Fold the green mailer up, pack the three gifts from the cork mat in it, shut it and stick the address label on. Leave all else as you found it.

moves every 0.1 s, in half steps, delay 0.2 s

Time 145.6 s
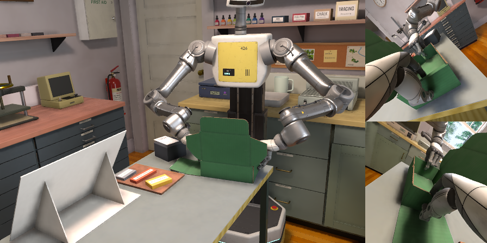C516 R518648584527596490574472439000t519545622i519561624m507549568r489547560e454599684 L567643560473596510590529466012t515470633i518432634m507453574r489456571e666585599

L503508503496502486500t504462482i506531483m500500497r500500497
L503508503t504462483m500499497r500500497
Lt504462482
R502498501500500500500 L502498501500500500500t504462481i505524486m500501498r500499497
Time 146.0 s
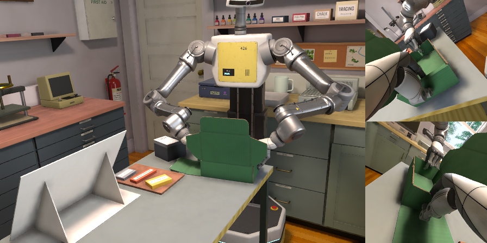C516 R517648584527596490574472439000t519545622i519561624m507549568r489547560e453599684 L568643560483598507592518464002t516466632i519443631m507451570r489456566e665582597

L499498502t504463482r500499497
Lt504464482m500501499r500499497
Lt504464482r500499498
Lt504464482r500499498
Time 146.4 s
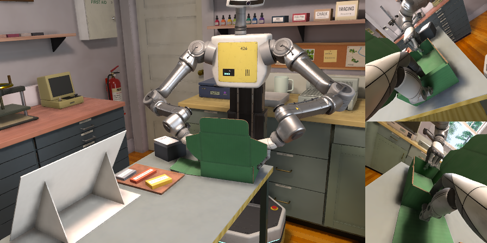C516 R518648584527596490574472439000t519545622i519560624m507549568r489547560e453599684 L568643559484598506592518464000t516464632i519445631m507451568r489455563e666582597

Lt504464482r500499499
Lt504464481r500499499
L499500504497500495500t504464481
L499500504495502488500t504464481
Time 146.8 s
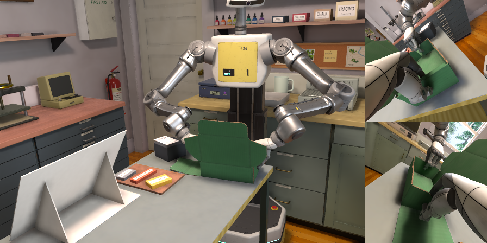C516 R518648584527596490574472439000t519545622i519560624m507549567r489547560e453599684 L568643559484598506592518465000t516464632i519444631m507451568r489454561e666582597

L499500504495502488500t504464482
L499500502t504464482
Lt504464482
Lt504464482
